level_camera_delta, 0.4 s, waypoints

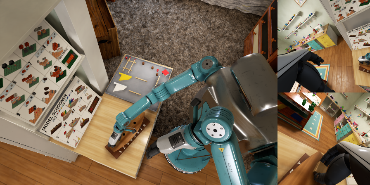R -149 1149 241, 1 100 1, -66 1 -75, 28, tips 15 24 124, 21 67 125, 4 67 125. L 89 603 110, 0 100 0, 94 0 33, 96, tips 15 12 123, 21 -106 124, 4 -106 125. Base. Camera 1273, 0 88 47, 100 0 0

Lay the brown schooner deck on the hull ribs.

R499507501499500500485t503533488i499479493m501488496 L500500500
